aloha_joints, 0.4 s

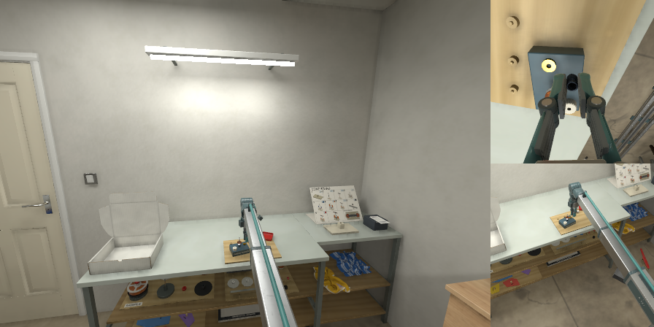R joints 10 97 276 276 0 -97 -108, 1041 -169 101, 0 0 -100, -99 -14 0, 13. Torso joints 519. Base. Camera 44 143 765, 94 -29 -18, -29 -96 0
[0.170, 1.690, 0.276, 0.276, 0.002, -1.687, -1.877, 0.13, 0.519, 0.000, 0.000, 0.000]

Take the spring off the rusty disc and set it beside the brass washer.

[0.170, 1.656, 0.274, 0.274, 0.001, -1.653, -1.878, 0.08, 0.519, 0.000, 0.000, 0.000]
